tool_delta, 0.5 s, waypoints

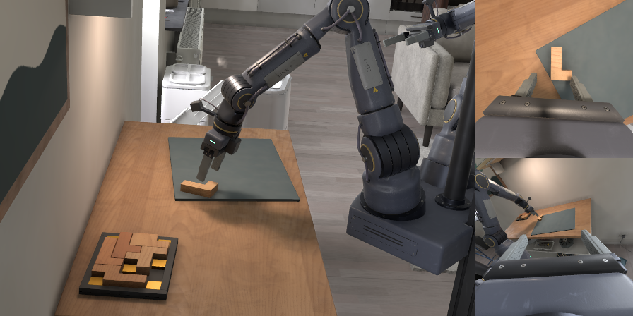R 521 465 2117, -87 27 -40, -33 28 90, 110. L -21 707 1611, -27 96 12, 42 0 91, 69. Base. Camera 1597, 3 38 92, 100 -7 0

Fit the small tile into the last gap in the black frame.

R500500500500500500500 L499523514502502493500 B500500500
